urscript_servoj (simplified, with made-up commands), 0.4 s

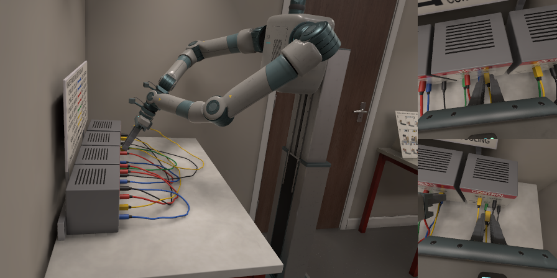R joints 70 56 -105 107 35 -53 76, 635 -343 152, 50 -1 -86, -1 -100 0, 15. L joints 42 -15 -54 55 2 -75 56, 699 -162 100, 49 0 -87, 1 -100 0, 15. Torso joints 917. Base. Camera 720 1260 598, -26 -92 -29, -96 24 11
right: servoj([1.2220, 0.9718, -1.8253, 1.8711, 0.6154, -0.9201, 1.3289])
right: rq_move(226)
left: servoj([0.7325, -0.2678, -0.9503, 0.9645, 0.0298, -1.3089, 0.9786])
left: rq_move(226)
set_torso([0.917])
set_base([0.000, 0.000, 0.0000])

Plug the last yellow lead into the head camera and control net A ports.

right: servoj([1.2223, 0.9686, -1.8259, 1.8641, 0.6195, -0.9169, 1.3254])
right: rq_move(255)
left: servoj([0.7467, -0.2746, -0.9478, 0.9291, 0.0210, -1.2766, 0.9796])
left: rq_move(254)
set_base([0.000, 0.000, 0.0001])
